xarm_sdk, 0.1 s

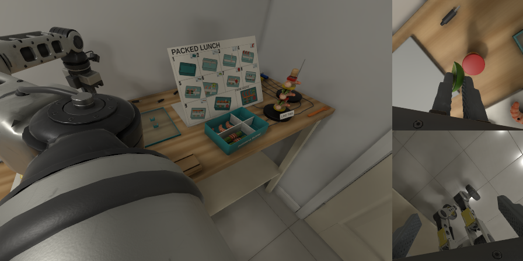R 329 -279 268, 0 0 -100, -50 -87 0, 110. L 9 711 106, -6 9 -99, 60 -79 -11, 15. Base. Head 59 43. Camera 82 71 426, 38 63 -68, 86 -51 0
right.set_servo_cartesian([329.3, -278.9, 268.3, -179.9, -0.2, -30.0])
right.set_gripper_position(850)
left.set_servo_cartesian([9.2, 711.3, 106.0, -173.8, -0.2, 36.9])
left.set_gripper_position(113)
base.move(0.0, 0.0, 0.0)
head.move(59.3, 42.6)

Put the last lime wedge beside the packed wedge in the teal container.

right.set_servo_cartesian([329.5, -278.9, 268.3, -179.9, -0.2, -30.0])
left.set_servo_cartesian([46.6, 665.8, 111.0, -176.2, 0.0, 16.4])
left.set_gripper_position(100)
base.move(-0.1, 0.0, 0.0)
